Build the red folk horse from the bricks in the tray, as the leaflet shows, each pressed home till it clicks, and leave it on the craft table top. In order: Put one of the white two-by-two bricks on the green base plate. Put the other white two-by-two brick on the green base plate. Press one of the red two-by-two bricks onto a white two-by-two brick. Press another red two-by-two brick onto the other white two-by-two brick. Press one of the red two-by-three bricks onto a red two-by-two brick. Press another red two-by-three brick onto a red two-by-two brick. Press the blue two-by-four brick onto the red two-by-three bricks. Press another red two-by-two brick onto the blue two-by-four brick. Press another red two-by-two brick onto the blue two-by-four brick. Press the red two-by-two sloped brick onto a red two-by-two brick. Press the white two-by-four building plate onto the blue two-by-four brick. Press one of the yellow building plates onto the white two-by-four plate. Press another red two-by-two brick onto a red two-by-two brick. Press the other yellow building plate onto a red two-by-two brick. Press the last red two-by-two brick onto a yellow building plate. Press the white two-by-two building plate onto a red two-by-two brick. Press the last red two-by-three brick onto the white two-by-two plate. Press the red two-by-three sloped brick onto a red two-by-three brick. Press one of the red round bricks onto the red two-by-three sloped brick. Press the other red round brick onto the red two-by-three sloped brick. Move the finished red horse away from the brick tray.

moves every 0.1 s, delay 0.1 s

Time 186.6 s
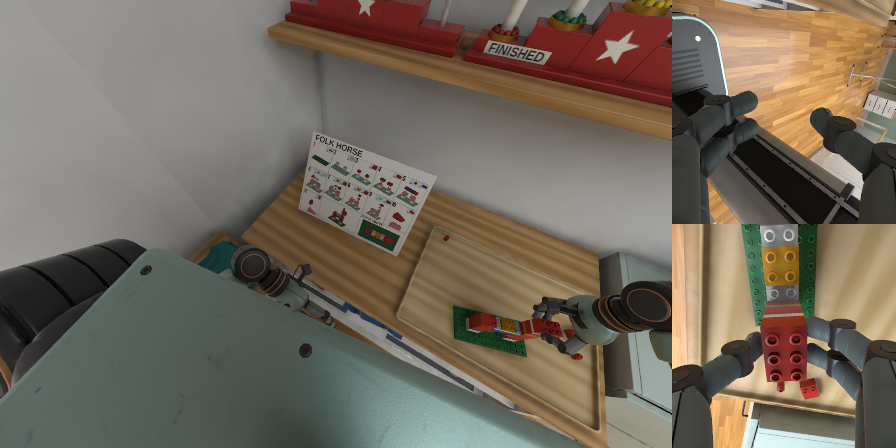C557 R624643272501600501524499597025t500479644i512521646m488521645e619596193 L493649276563568463561427470039t500529646i512472647m488472647e414615232

Rt500499500i500501500m500501500
R499501500t500498500i500502500m500502500
Rt500497499i500503499m500503499
R500498499t500492500i500508500m500508500
R507493499500499500500t500486500i500512500m500512500
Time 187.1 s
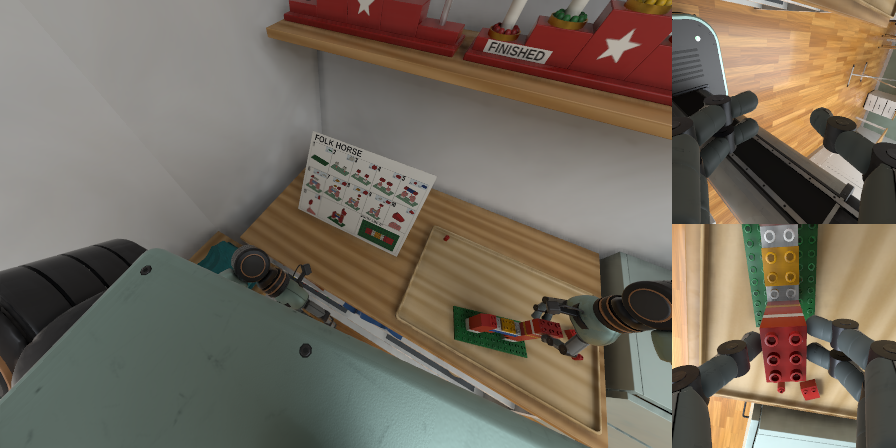C557 R624643272500600501524499597033t500475644i512525646m488525646e619596193 L493649276563568463562427470039t500529646i512472647m488472647e413615232

R514490500500498500500t500489501m500510501
R522495500500496500500t500493501
R529503499500495500500m500503501
R538512499500494500500i500502500m500502500
R544520499500493500500
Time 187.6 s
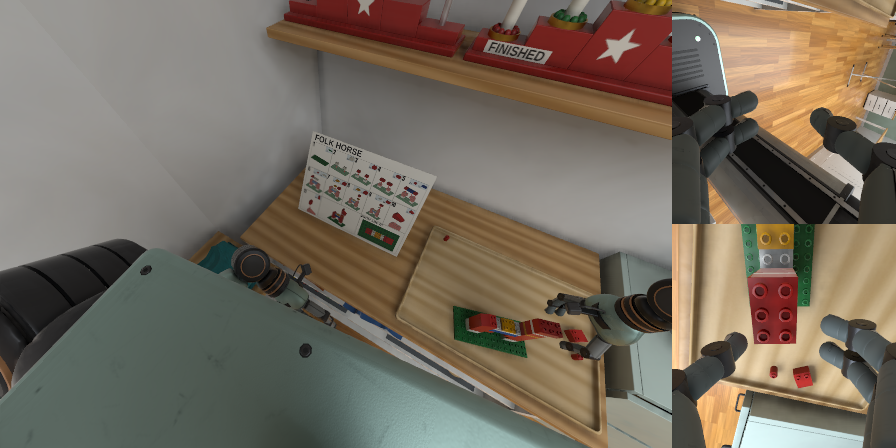C557 R635643271500600500518500598056t500462646i512536646m488536647e623590194 L493649276563568463562427470039t500529646i512472647m488472647e413615232

R544527499500493499500
R544530499500494499500
R544531499500494499500
R542529499500493499500
R537526499500494499500
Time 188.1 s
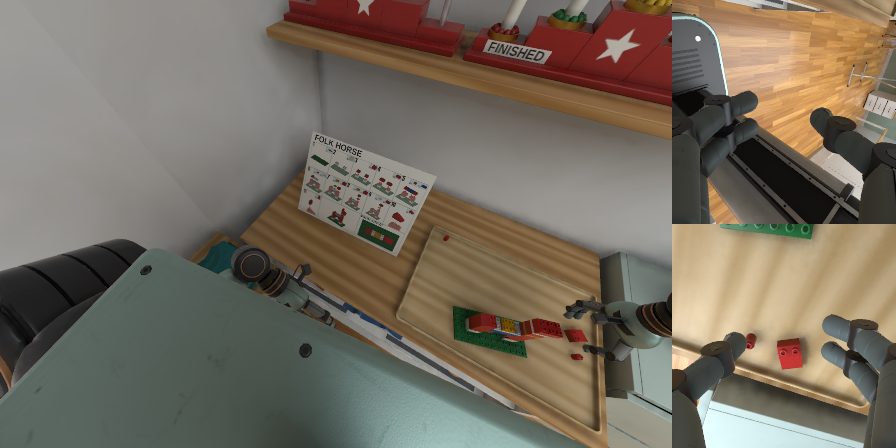C557 R660658271499600500505500600057t500462646i512537646m488537647e619599205 L493649276563568463562427470039t500529646i512472647m488472647e413615232

R529521500500495498500
R522516500500496498500
R515511499
R507505499500499499500
hold
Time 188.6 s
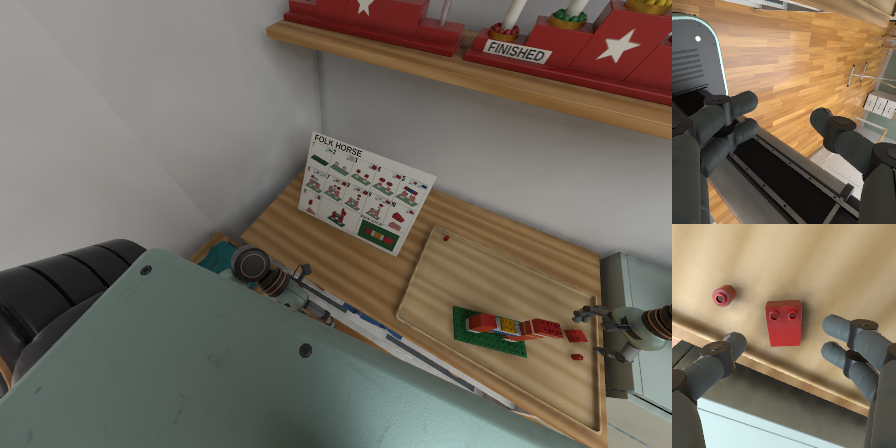C557 R673668271499600500498500600058t500462646i512537646m488537647e618601214 L493649276563568463562427470039t500529646i512472647m488472647e413615232

hold
hold
R499507500t500504500i500496501m500496500
R498516500500501500500t500512500i500488501m500488500
R498518500t500512500m500488500
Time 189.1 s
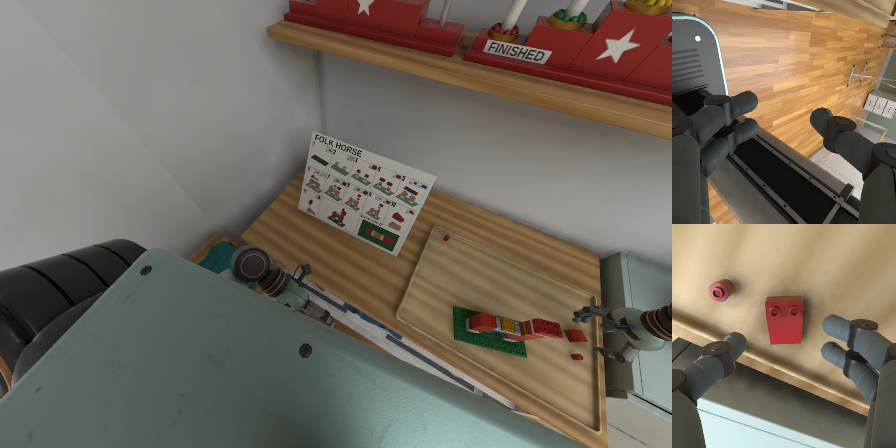C557 R674671271500600500498500600054t500464646i512535647m488535647e617603215 L493649276563568463562427470039t500529646i512472647m488472647e413615232

R499515500t500512500i500488500m500488500
R499508500t500502500i500498500m500499500
Rt500508498i500493498m500494499
Rt500517494i500486496m500487496
Rt500526489i500479493m500479493
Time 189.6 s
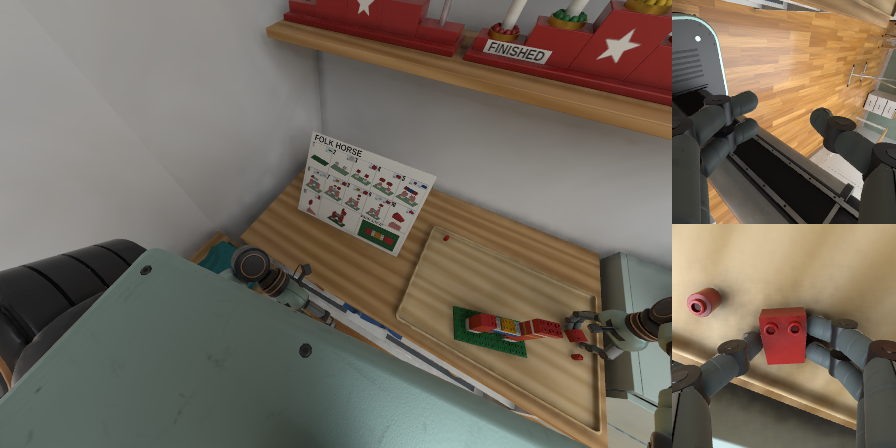C557 R673676271500600500498500600028t500477645i512523646m488523646e616604217 L493649276563568463562427470039t500529646i512472647m488472647e413615232

Rt500525489i500479493m500480493
Rt500525489m500480493
hold
hold
hold
R493478499501501500500
